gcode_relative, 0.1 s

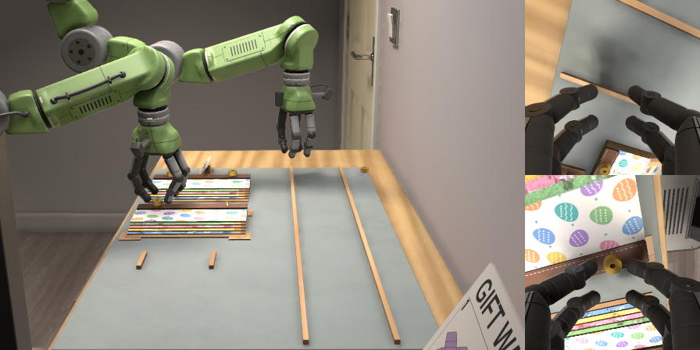R 362 -13 854, 0 10 -100, -100 7 0, 29, tips 19 -22 147, 18 22 147, -18 22 146, -18 -22 147. L 598 252 884, 0 0 -100, 50 -87 0, 30, tips 18 23 147, 18 -23 147, -18 -23 147, -18 23 146. Base. Camera 814 -1230 1289, -19 94 -30, 98 19 -1

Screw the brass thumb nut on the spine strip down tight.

T1 G91 G1 X-3.6 Y-1.5 Z0.1 A0.0 B-0.1 C11.8 S28.8
T2 G91 G1 X0.0 Y0.0 Z0.0 A0.0 B0.0 C0.0 S30.0
